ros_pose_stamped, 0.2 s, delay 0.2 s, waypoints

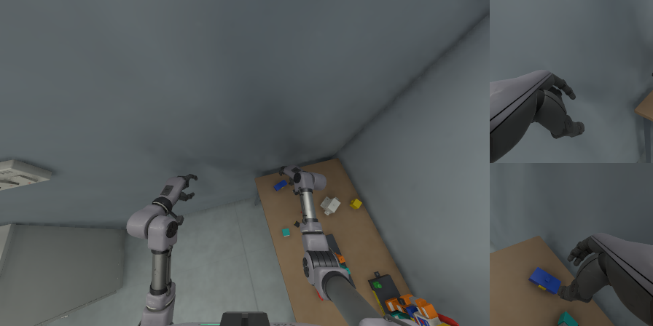R 511 -231 110, 0 0 -100, 84 55 0, 53, tips 15 13 124, 24 81 125, 5 80 125, -11 40 66, -27 38 59. L 403 214 329, 30 -29 -91, -94 7 -33, 31, tips 15 -14 125, 23 -78 126, 5 -44 74, -11 -40 66, -27 -38 60. Base. Head 0 66. Camera 219 0 980, 41 0 -91, 0 -100 0
right_pose: {position: {x: 0.5111, y: -0.2307, z: 0.1103}, orientation: {x: -0.475, y: -0.880, z: 0.001, w: 0.000}}
right_gripper: {position: 0.0530}
right_thumb: {thumb_x: 0.0148, thumb_y: 0.0127, thumb_z: 0.1242}
right_index: {index_x: 0.0236, index_y: 0.0810, index_z: 0.1251}
right_middle: {middle_x: 0.0050, middle_y: 0.0805, middle_z: 0.1252}
right_ring: {ring_x: -0.0113, ring_y: 0.0402, ring_z: 0.0656}
right_little: {little_x: -0.0271, little_y: 0.0378, little_z: 0.0591}
left_pose: {position: {x: 0.4034, y: 0.2139, z: 0.3293}, orientation: {x: -0.648, y: 0.731, z: -0.211, w: 0.017}}
left_gripper: {position: 0.0315}
left_thumb: {thumb_x: 0.0151, thumb_y: -0.0144, thumb_z: 0.1245}
left_index: {index_x: 0.0233, index_y: -0.0783, index_z: 0.1257}
left_middle: {middle_x: 0.0050, middle_y: -0.0436, middle_z: 0.0743}
left_ring: {ring_x: -0.0113, ring_y: -0.0404, ring_z: 0.0661}
left_little: {little_x: -0.0271, little_y: -0.0379, little_z: 0.0597}
base: {forward: 0.0000, left: 0.0000, turn_left: 0.000}
head: {pan: 0.001, tilt: 1.153}

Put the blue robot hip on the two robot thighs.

right_pose: {position: {x: 0.5085, y: -0.2339, z: 0.0610}, orientation: {x: -0.476, y: -0.879, z: 0.000, w: -0.001}}
right_thumb: {thumb_x: 0.0149, thumb_y: 0.0132, thumb_z: 0.1241}
right_index: {index_x: 0.0238, index_y: 0.0811, index_z: 0.1251}
right_middle: {middle_x: 0.0050, middle_y: 0.0808, middle_z: 0.1246}
right_ring: {ring_x: -0.0114, ring_y: 0.0402, ring_z: 0.0657}
right_little: {little_x: -0.0274, little_y: 0.0381, little_z: 0.0586}
left_pose: {position: {x: 0.4035, y: 0.2135, z: 0.3292}, orientation: {x: -0.648, y: 0.731, z: -0.211, w: 0.017}}
left_gripper: {position: 0.0319}
left_thumb: {thumb_x: 0.0151, thumb_y: -0.0138, thumb_z: 0.1245}
left_index: {index_x: 0.0231, index_y: -0.0784, index_z: 0.1257}
left_middle: {middle_x: 0.0050, middle_y: -0.0436, middle_z: 0.0744}
left_ring: {ring_x: -0.0115, ring_y: -0.0403, ring_z: 0.0662}
left_little: {little_x: -0.0274, little_y: -0.0379, little_z: 0.0598}
